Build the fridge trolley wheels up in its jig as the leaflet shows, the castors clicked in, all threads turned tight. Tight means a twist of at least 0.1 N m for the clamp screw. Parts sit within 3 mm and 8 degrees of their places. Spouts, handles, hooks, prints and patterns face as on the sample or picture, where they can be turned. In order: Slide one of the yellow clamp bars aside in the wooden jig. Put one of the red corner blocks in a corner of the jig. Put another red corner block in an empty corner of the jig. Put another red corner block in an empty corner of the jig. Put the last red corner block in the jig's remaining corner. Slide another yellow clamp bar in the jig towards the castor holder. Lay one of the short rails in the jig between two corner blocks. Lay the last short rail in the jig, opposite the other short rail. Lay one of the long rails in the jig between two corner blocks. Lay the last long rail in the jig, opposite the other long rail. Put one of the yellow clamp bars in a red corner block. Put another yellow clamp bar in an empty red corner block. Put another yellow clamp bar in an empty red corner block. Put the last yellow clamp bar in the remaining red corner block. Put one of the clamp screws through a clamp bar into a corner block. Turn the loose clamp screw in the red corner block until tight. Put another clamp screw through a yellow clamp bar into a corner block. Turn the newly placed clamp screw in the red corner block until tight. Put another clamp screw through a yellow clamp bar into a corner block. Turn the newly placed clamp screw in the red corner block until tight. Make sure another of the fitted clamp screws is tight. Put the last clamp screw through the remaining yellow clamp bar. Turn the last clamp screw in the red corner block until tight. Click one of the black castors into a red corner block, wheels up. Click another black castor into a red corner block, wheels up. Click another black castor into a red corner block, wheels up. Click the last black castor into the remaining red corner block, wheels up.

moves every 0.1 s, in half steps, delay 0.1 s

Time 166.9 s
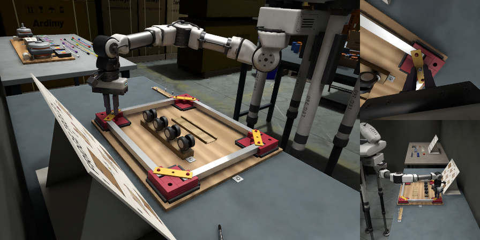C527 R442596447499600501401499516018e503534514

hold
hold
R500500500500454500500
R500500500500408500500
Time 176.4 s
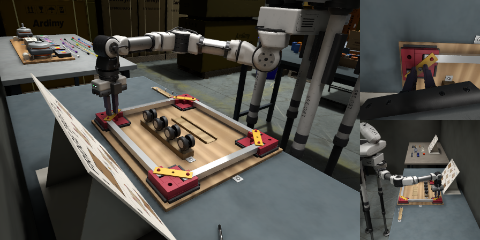C527 R442596446499600500546500589018e502541515

R500500500500386500500
R500500500502386500500
R500500500502392500482
R500500500500420500500
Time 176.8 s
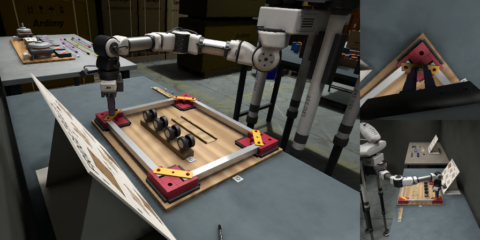C527 R442595446499600501466499594018e502542514

R500500500500452500500
R500500500500478500500
hold
hold
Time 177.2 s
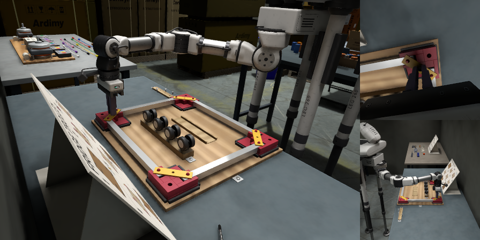C527 R442596446499600501438499579010e502542515

R500500500500500500500
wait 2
R500500500500546500500
R500500500500592500500
R500500500500612500500
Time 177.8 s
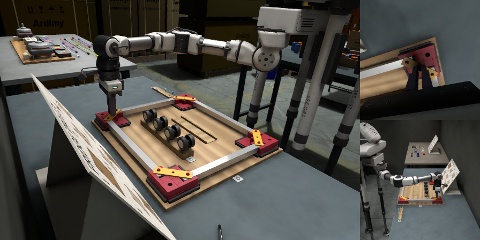C527 R442596446499600501467499594010e502541515

R500500500500612500500
R500500500500614500500
R500500500500614500500e500504500
R500500498500614500500
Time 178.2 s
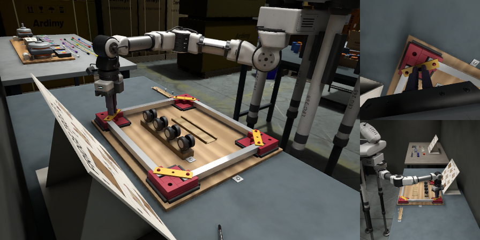C527 R442596447500600501547499588010e502541514

R500500498500612502500
R500500500500612502500
R500500500498614502500
R500500500498614500500
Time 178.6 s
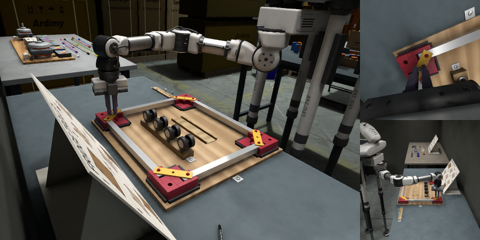C527 R442596447499600501597500524010e502540515

R500500500500614500500
R500500498500614500500
R500500498500612502500
R500500500500612502500
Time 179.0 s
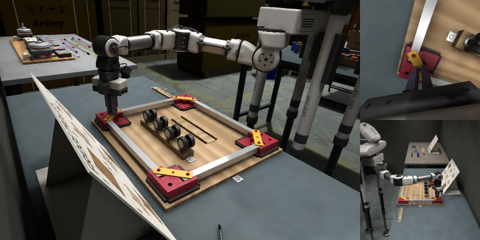C527 R442596446500600501583501445010e502539514

R500500500500614502500
R498500500500614500500e500498498
R498500500500612500500
R500500500500614502500
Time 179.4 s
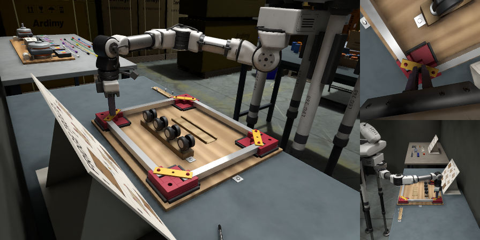C527 R442596446500600501516501401010e502538514

R500500500500614502500
R500500500500614500500
R500500500500612500500
R500500500500612500500e500498500
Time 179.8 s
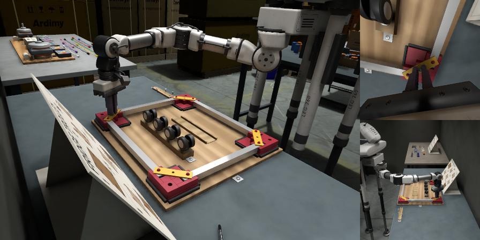C527 R442596446500600501437500422010e502536514

R500500500500614500500
R500500500500614500500
R500500502500608500510
R500500502500580500508
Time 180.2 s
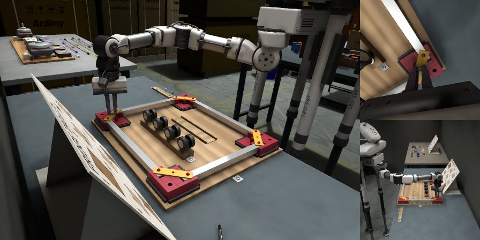C527 R442596446500600500400500493010e502535514

R500500502500550500500
R500500500500524500500
hold
hold
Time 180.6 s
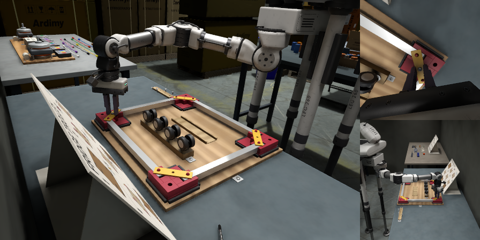C527 R442596446500600500401500516018e503534514

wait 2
R500500500500452500500
R500500500500406500500
R500500500500388500500
R500500500500388500500
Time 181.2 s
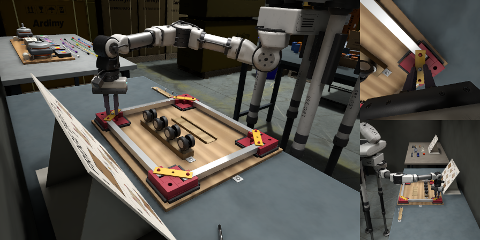C527 R442596446500600500404500473018e502535514

R500500500500388500500
R500500500500386500500
R500500500500386500500
R498500500500386500500
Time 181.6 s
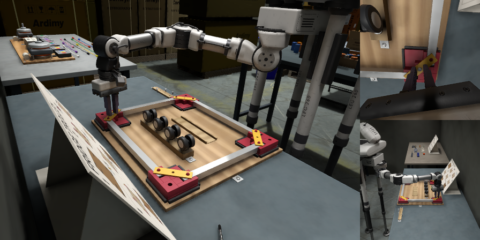C527 R442596446500600500456500410018e502537514

R498500500500388500500
R500502500500388500500
R502502500500386500500
R500500500500386500500
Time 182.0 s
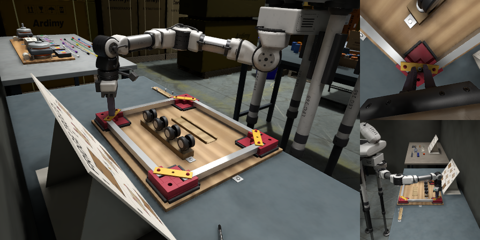C527 R442596446500600500536501407018e502538514

R500498500500386500500
R500498500500388500500
R500500500500388500500
R500500500500386500500
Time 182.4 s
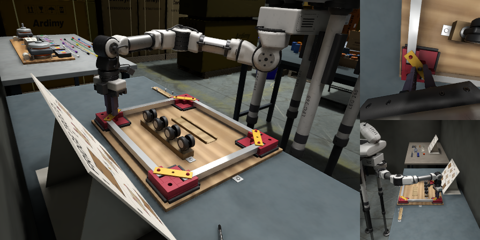C527 R442596446500600501593501464018e502539515

R500500500500386500500
R500502500500386500500
R500502500500388500500
R500500500500388500500
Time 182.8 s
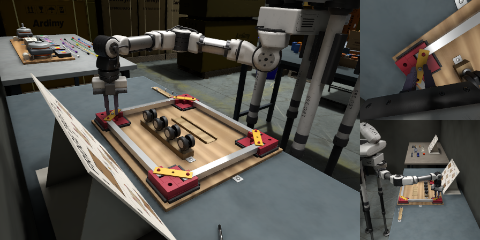C527 R442596446499600500589500545018e502540515

R500498500502386500500
R500500500502386500500
R500500500500386500500
R500500500500388498500
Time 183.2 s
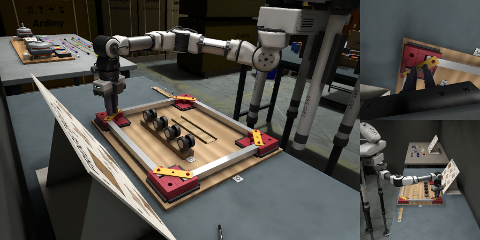C527 R442596446499600501527499596018e502541515

R500500500500388500500
R500500498500392500482
R500500500500418500500
R500500500502450500500
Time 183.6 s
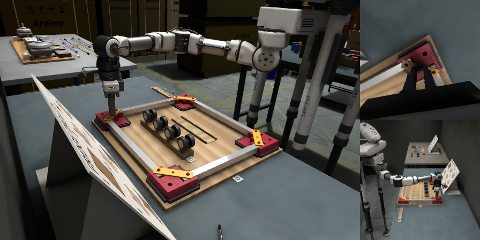C527 R442596446499600500451499587018e502541515

R500500500500478500500
R500500500500494500500
hold
hold
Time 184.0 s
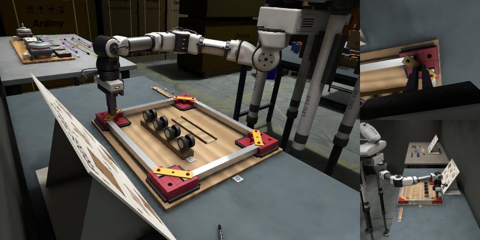C527 R442596446499600501438499579010e502541515

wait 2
R500500500500546500500e500506500
R500500500500592500500
R500500500500612500500
R500500500500612500500
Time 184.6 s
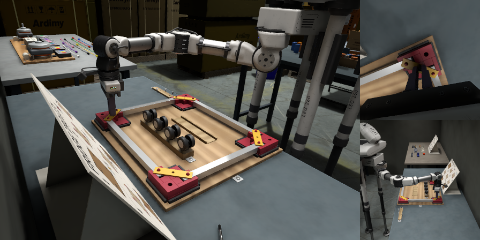C527 R442596447500600501476499597010e502542514

R500500500498614500500
R500500500498614500500
R500500500500612500500
R500500498500612500500
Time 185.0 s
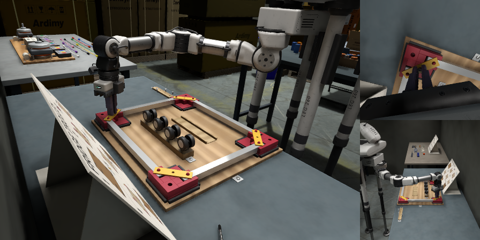C527 R442596447500600500556500583010e502541515

R500500498500614502500e500502500
R500500500500614502500
R500500500500614500500
R500500498498614500500
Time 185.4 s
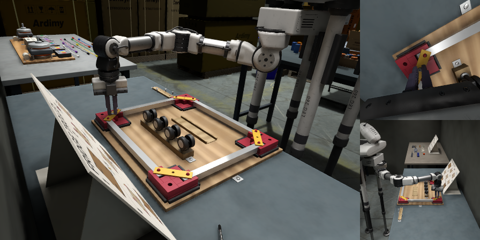C527 R442596447500600501599500514010e502540514

R500500498500612502500
R500500498500612502500
R500500500500614502500
R498500500498614502500
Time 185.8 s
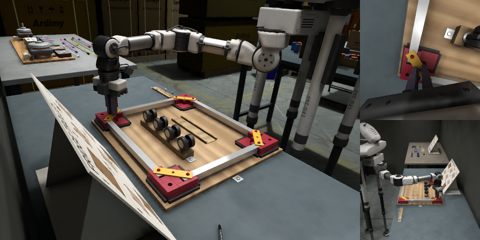C527 R442596446500600501577501437010e502539514

R498500500498614500500
R498500500500614500500
R498500500500612500500e500498500
R498500500500612502500
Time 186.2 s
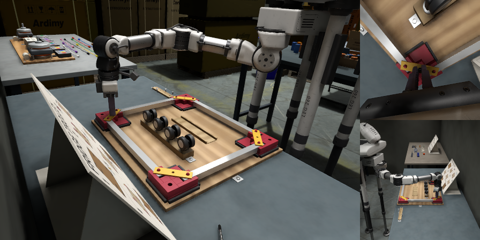C527 R442596446500600501505501400010e502538515

R498500500500614502500
R498500500500614500500
R498500500500614500500
R498500500500614500500
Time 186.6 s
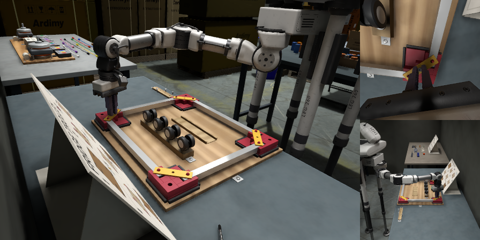C527 R442596446500600500430500429010e502536514

R500500502500614500500e500496500
R500500502500608500510
R500500502500580500507
R500500502502548500500
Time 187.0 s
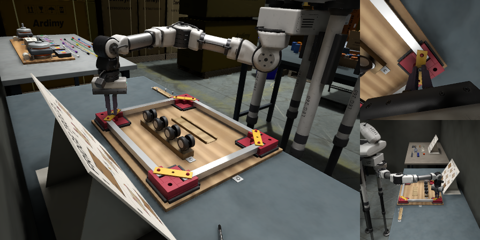C527 R442596446500600500400500500010e502535514

R500500500502522500500
hold
hold
hold
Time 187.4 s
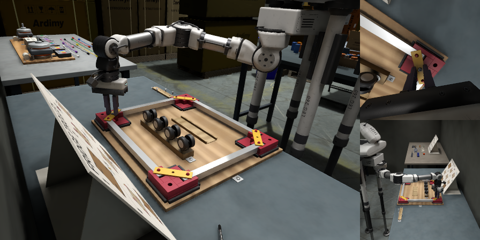C527 R442596446500600501401500515017e502535514

hold
R500500500500454500500
R500500500500408500500
R500500500500388500500
R500500500500388500500
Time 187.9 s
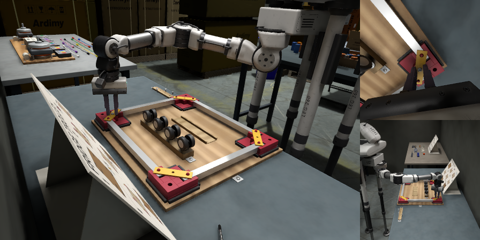C527 R442596446499600501407500463017e502536514

R500500500500388500500
R500500500500386500500
R500500500500386500500
R500500500500386500500
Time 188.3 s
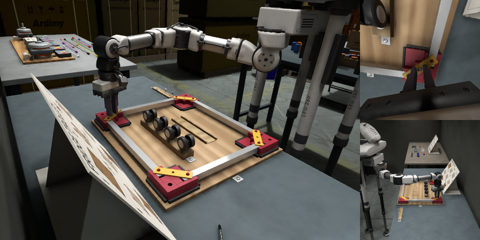C527 R442596446499600501465500406017e502537514

R500500500500386498500
R500500500500388498500
R500500500500388500500
R500500500500386500500
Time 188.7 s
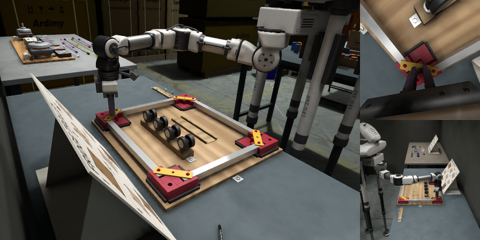C527 R442596446500600500545501411017e502539514

R500500500500386500500
R500500500500388500500
R500500500500388500500
R500500500500386500500
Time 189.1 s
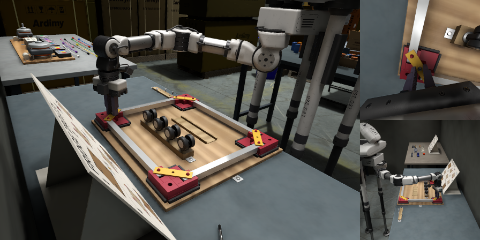C527 R442596446500600501596501473017e502540515

R500500500500386500500
R500500500500386500500
R500500500500386500500
R500502500500388500500
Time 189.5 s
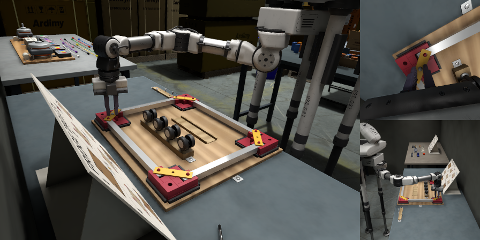C527 R442596446499600500584500554017e502540515

R500500500500388500500
R500500500502386500500
R500500500502386500500
R500500500500386500500
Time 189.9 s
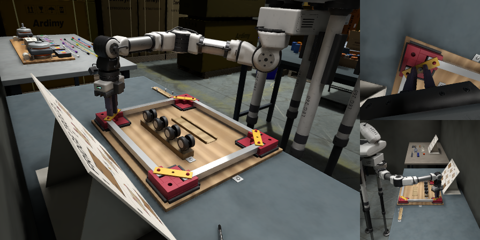C527 R442596446499600501517499599017e502541515

R500500500500388500500
R500500500500392500483
R500500498502420500500
R500500500502452500500
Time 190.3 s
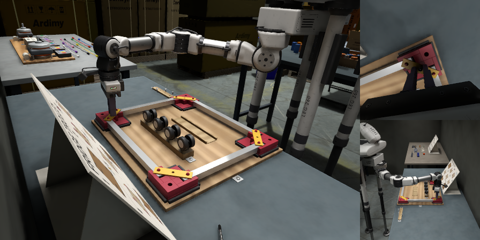C527 R442596446499600501446499584017e502542515

R500500500500478500500
hold
R500500500500498500500
hold
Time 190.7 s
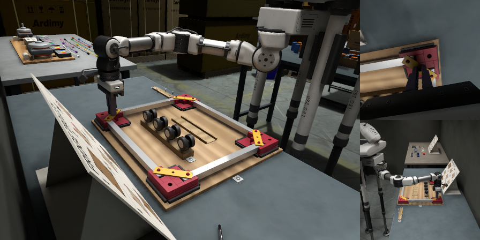C527 R442596446499600501438499578010e502542515

hold
hold
R500500500500544500500
R500500500500590500500e500506500
R500500500498608500500
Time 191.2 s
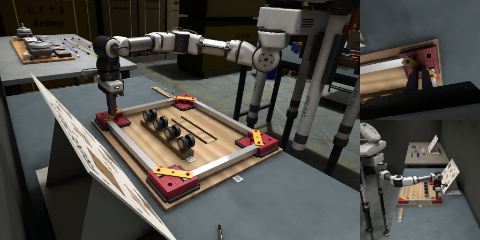C527 R442596446499600501456499590010e502542515

R500500500498608500500
R500500500500606500500
R500500500500608500500
R500500498498608500500
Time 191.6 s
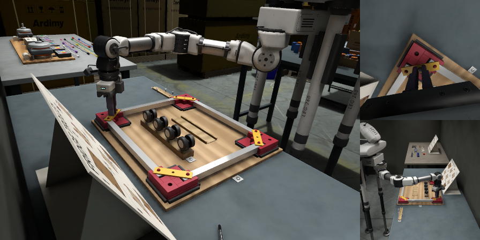C527 R442596447500600501533499594010e502542514

R500500498498608500500
R500500500500608500500
R500500500500608502500
R500500500500608502500
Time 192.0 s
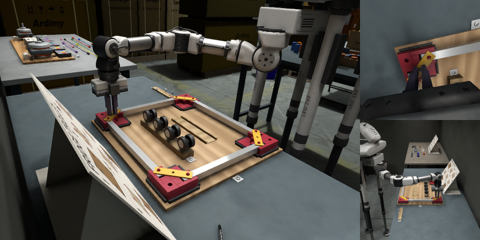C527 R442596447500600501591500543010e502540515

R500500500500608500500
R500500498500608500500
R498500498500608500500e500502498
R498500498500608502500
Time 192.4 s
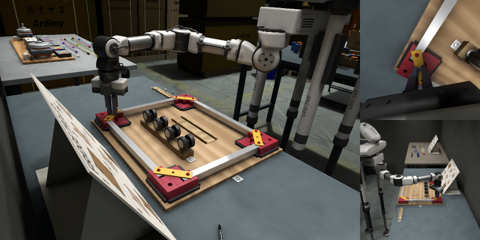C527 R442596446500600501594500465010e502540514

R498500500500608502500
R498500500500608502500
R498500500500608502500
R498500500500608502500
